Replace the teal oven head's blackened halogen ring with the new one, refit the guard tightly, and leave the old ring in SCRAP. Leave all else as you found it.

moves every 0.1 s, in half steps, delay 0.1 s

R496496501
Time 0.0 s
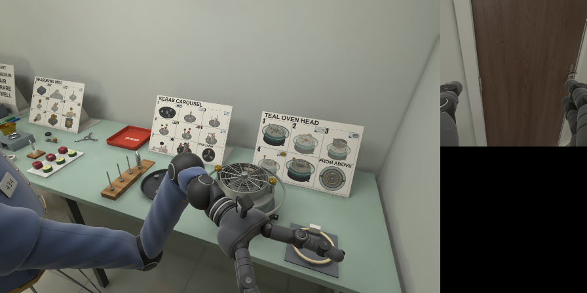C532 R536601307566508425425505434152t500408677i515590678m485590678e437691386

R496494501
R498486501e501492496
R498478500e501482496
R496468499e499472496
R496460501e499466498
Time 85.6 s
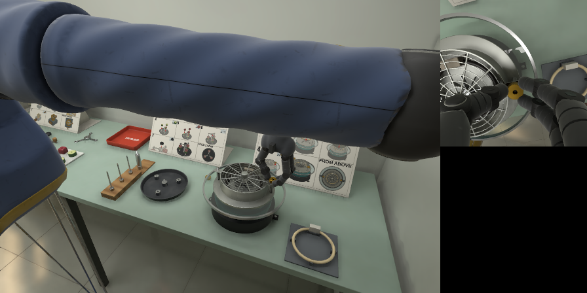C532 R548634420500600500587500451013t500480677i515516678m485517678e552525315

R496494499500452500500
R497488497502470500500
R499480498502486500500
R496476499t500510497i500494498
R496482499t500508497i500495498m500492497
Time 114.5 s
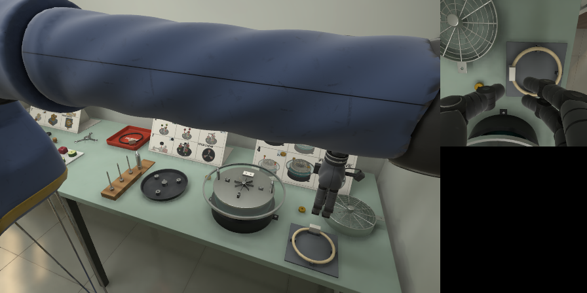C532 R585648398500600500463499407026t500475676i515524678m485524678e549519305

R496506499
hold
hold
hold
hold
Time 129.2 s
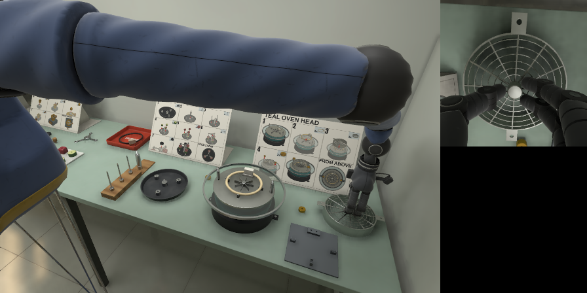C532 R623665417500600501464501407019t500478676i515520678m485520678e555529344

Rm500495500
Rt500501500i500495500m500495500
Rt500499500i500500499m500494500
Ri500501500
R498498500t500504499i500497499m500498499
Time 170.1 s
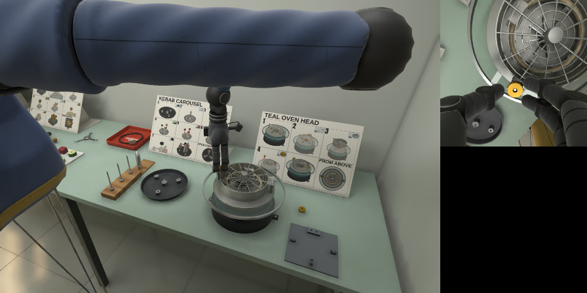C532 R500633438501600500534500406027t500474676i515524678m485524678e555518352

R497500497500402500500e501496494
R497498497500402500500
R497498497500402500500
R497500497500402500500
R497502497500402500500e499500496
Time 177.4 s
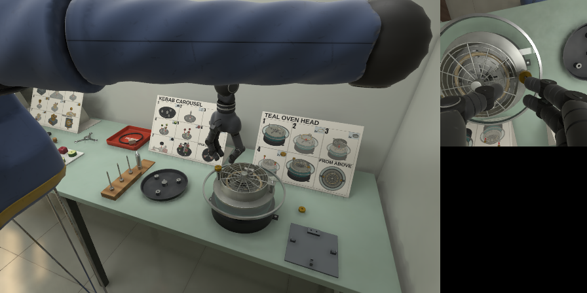C532 R511623436500600500411500546030t500473677i515526678m485526678e555513341

R591500489500432500500
R592508487500432500500
R593504487500430498500
R594502485502430499500
R594502485502430499500
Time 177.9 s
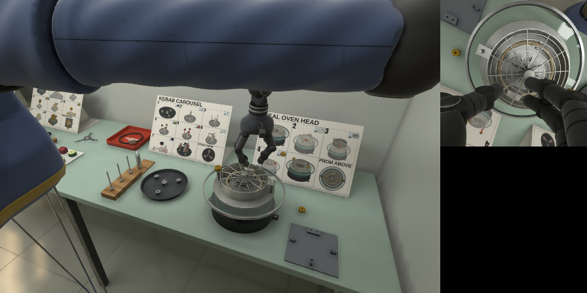C532 R537624432499600500401499483030t500473677i515526678m485526678e555513329

R596504486500430498500
R593504487500430498500
R595504488502430499500
R592506487502428499500
R585512487503428497500
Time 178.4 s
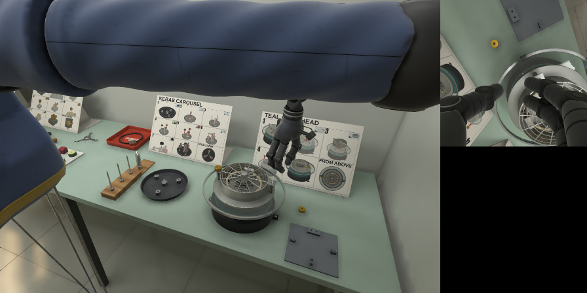C532 R561626429499600500427499432030t500473677i515526678m485526678e554514324

R578520490501428496500
R568538490500422498500
R557554493502418499500
R538570495503420497500
R522584495503420497500
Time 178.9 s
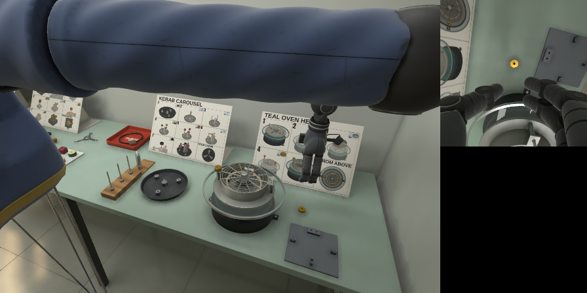C532 R581639426499600500497500400030t500473677i515526678m485526678e554517327

R507580498502432499500e505506532
R500570498502444499500
R496552501503458497500
R495540497500470498500
R496520499502484499500
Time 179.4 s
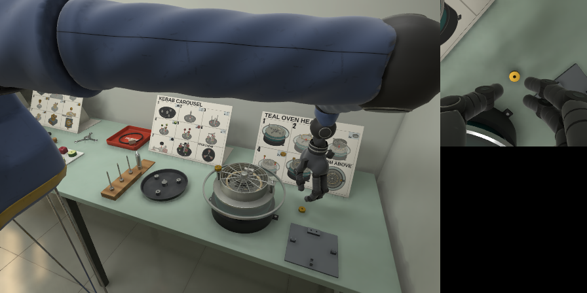C532 R582657426500600500543500410030t500473677i515526678m485526678e555519333

hold
hold
R496494501500500500500
hold
R498500500
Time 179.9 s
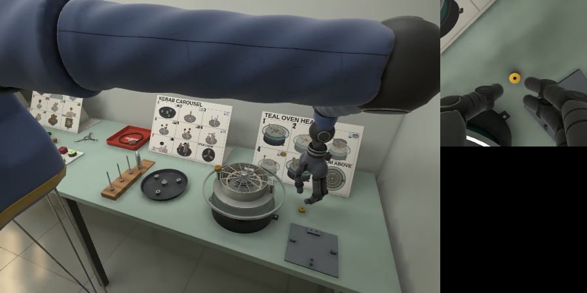C532 R582658426500600501546501411030t500473677i515526678m485526678e555519333

R498520500
R496544499
R497558497498500500500
R499560496
R497550497
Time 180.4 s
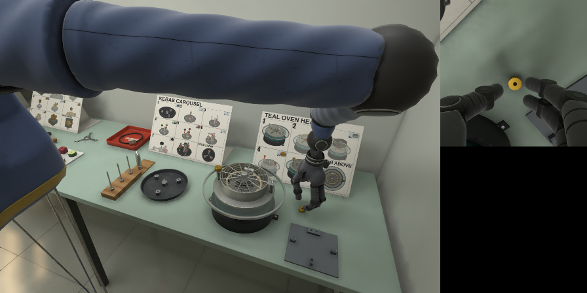C532 R582670426499600499546500411030t500473677i515526678m485526678e555523339

R497534497
R496514499
R496502499
hold
hold
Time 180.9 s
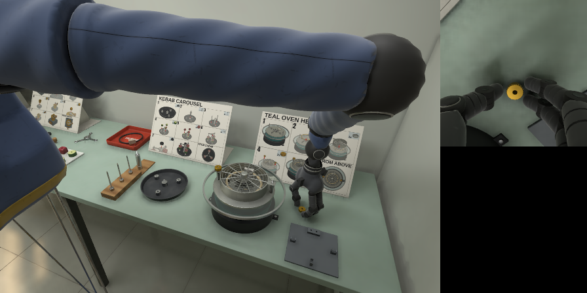C532 R582675426500600500546500411030t500473677i515526678m485526678e555525341

R497496497t500505500i500496500m500495500
hold
R496496499t500505500i500496500m500495500
R496496499t500505500i500496500m500495500
Rt500505500i500496500m500495500
Rt500505500i500496500m500495500
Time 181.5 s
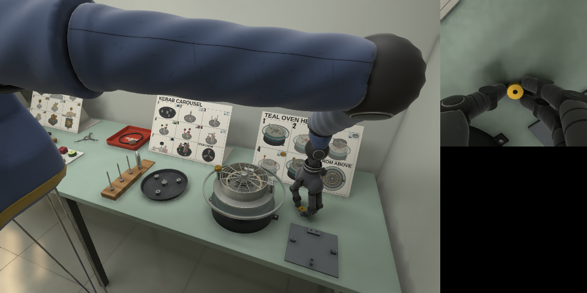C532 R582675426500600500546500411018t500479677i515520678m485520678e555525340

Rt500500499i500499500m500500499
Rt500505498i500498499m500497498
Rt500509496i500495498m500494497
Rt500512495i500492497m500491497
R496494499t500511496
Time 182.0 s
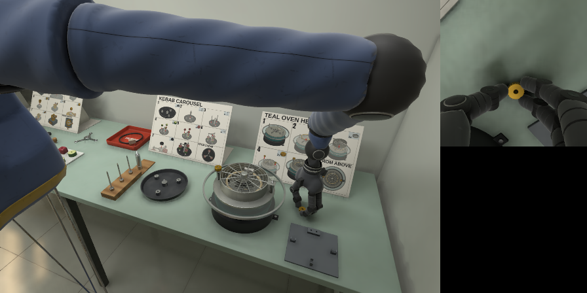C532 R582675426500600500546500411015t500481676i515519678m485518678e555525340

R496488499
R498472500500494498500t500509497i500492497
R498454500500488498500e500482492
R499434498500482500500
R496414499500476500500
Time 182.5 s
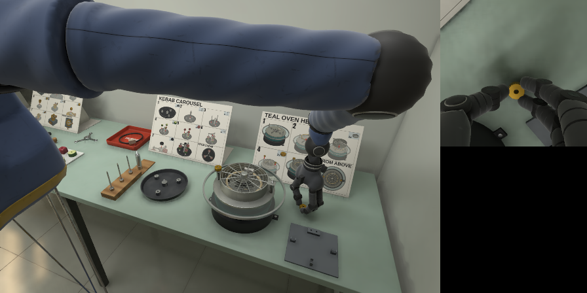C532 R582668426501600500551500414014t500482676i515519678m485518677e555521337

R496400499500472500500
R496386499500468502500
R492382498500464502500
R484384498498462501500
R460392495498458500500
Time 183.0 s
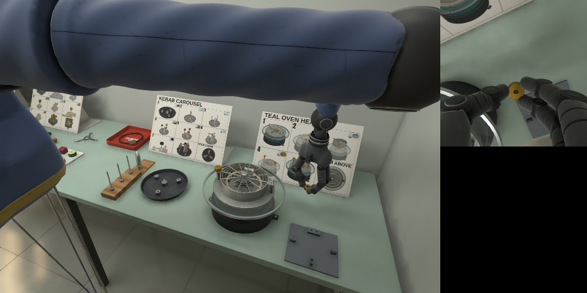C532 R582644425501600501571500429014t500482676i515519678m485518677e554516327

R437408489498456500500
R412438483498458501500
R397466482498462501500
R397486482498466501500
R408496482500472502500
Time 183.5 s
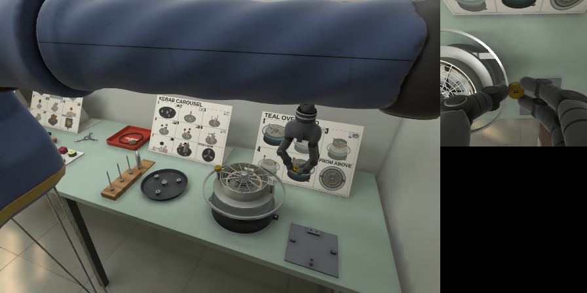C532 R562624422501600501593499463014t500482676i515519678m485518677e552514316

R425510486499480504500
R447520491499486504500
R468524496500492502500
R486522497
R495514497500498500500
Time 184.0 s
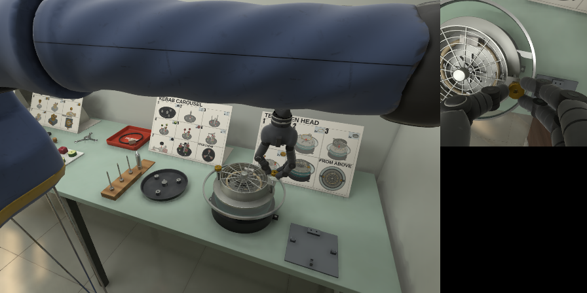C532 R547629420501600500597500477014t500482676i515519678m485518677e552515316

hold
hold
hold
hold
R496498499500500502500
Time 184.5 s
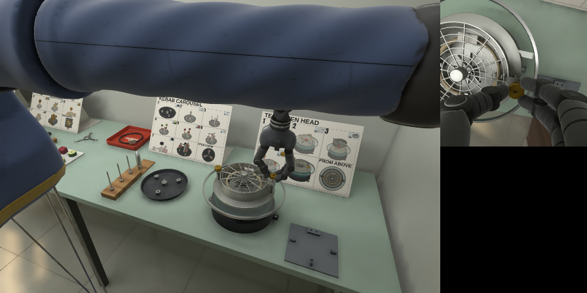C532 R547630420500600500598500478014t500482676i515519678m485518677e552515316

R496502499
R496506499
R497508497
R497506497
R497504497
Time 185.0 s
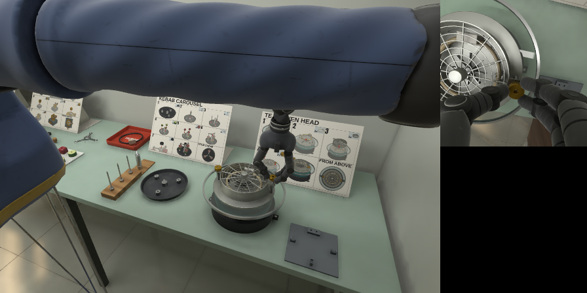C532 R547632420499600500598501478013t500482676i515519677m485517677e553515316

R497496497
hold
R498496500
hold
hold
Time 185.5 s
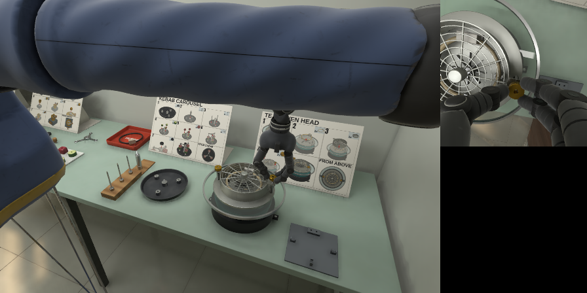C532 R547632420499600500598501478013t500482676i515519677m485517677e552515316

hold
R496498499
R496500499
R499502498i500491497m500494498
R499502498
hold
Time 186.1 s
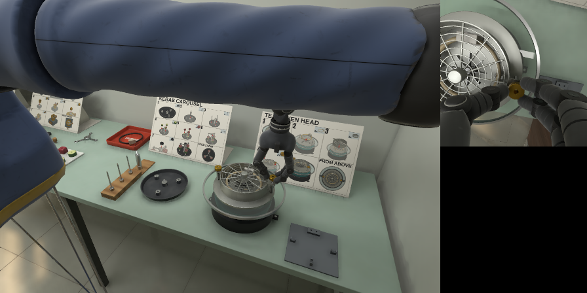C532 R547632420500600500598500478013t500482676i515519677m485517677e553515316

R496498499
R496500499
R496500499
R496502499
R496502499
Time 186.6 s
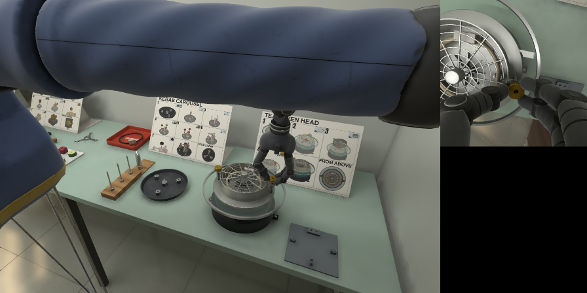C532 R547633420500600500598500478013t500482676i515519677m485517677e553515317

R496502499
R496502499t500509497i500492498m500494499
R496502499t500507498i500493498m500495499
R496502499t500508497i500492497m500494498
Rt500509497i500491497m500493498
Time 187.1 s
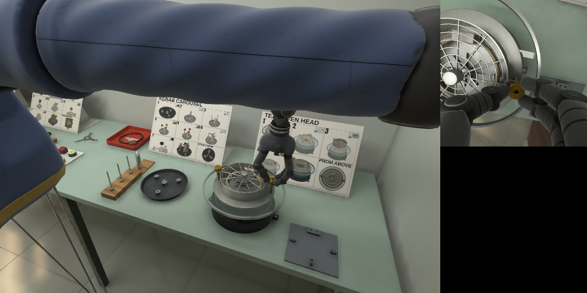C532 R547634420500600500598500478014t500482676i515519677m485518678e553515317

hold
R496500499
R496498499
R498498500
R496496499
R495496497
hold
R494494499
hold
R494498501
R494502501
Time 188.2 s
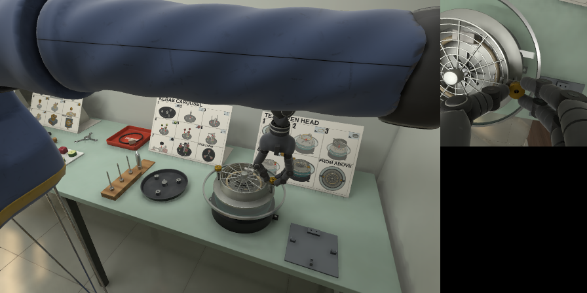C532 R547634420500600500598500478013t500482676i515519678m485518678e553516317

R494504499
R497504497
R497504497
hold
R497504497
R499504498
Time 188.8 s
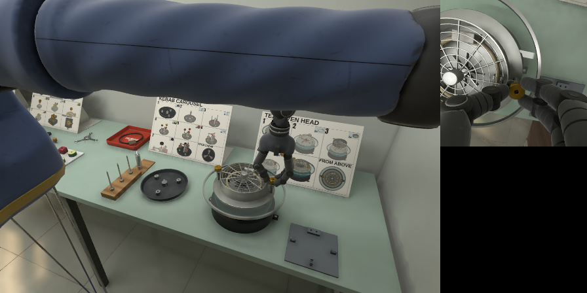C532 R547635420500600500598500478013t500482676i515519677m485518678e553516317

hold
R497502497
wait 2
R497502497499500498500
R494502499
R494500501500500500500
R496498501
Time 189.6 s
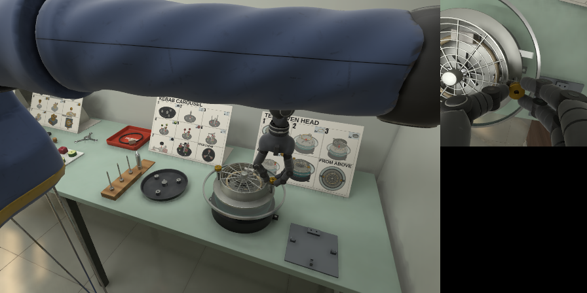C532 R547635420501600500598499478013t500482676i515519677m485518678e553516317

hold
R498496500
hold
R496500501
R496502499
hold
R496502499
R498502500
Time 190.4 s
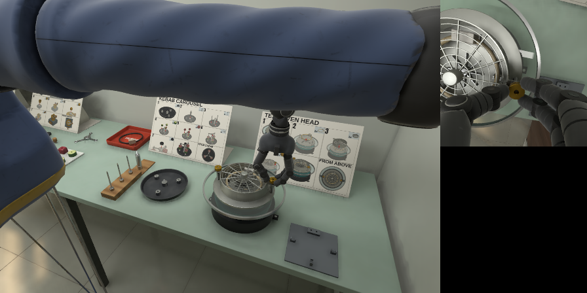C532 R547635420500600500598500478013t500482676i515519677m485518678e553516317

R502498500
R500498500
R500498498
R499496498
R499498498
R498500500
R496502499
hold
R499502498
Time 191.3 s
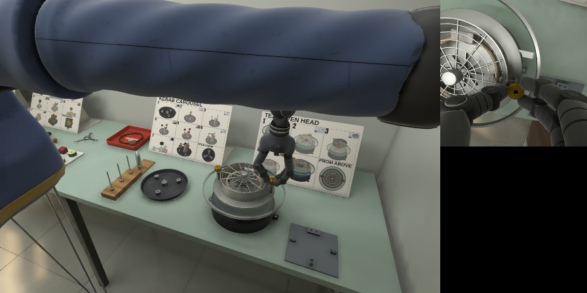C532 R548635420500600500598500478013t500481677i515518677m485517678e553516317

hold
R497498495
hold
R496498493
R493496494
R495498495
R497500495
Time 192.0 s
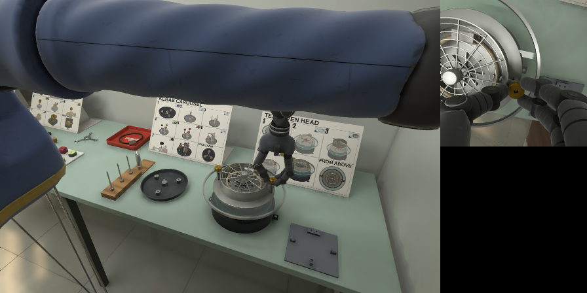C532 R547634420500600500598500478013t500482677i515519677m485517678e552516316

R497502495
R499502498
R499504498
hold
R497502495
R495500497
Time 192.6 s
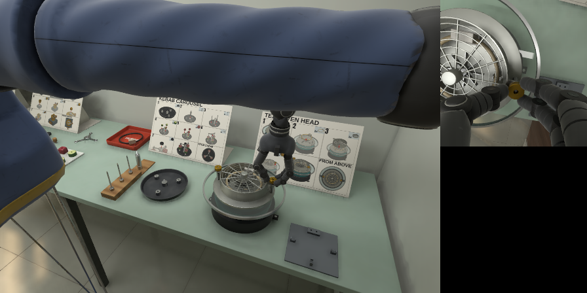C532 R547635420500600500598500478013t500482677i515519677m485517678e553516317

hold
hold
R496502499
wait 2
R494500499
R494498499
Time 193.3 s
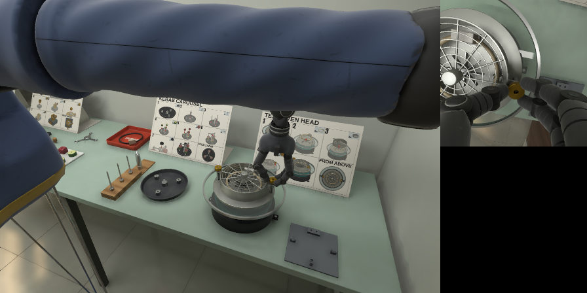C532 R547635420500600500598500478013t500482676i515519677m485517678e553516317

R496498499
R496500499
R496502499
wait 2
R496500501
R493500504
R493498502
R495496505
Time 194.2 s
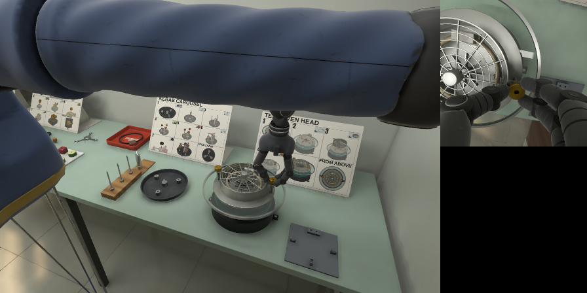C532 R547635420500600500598500478013t500483676i515519677m485518678e553516317

R497496503
R498498501
R498500500
hold
R498502501
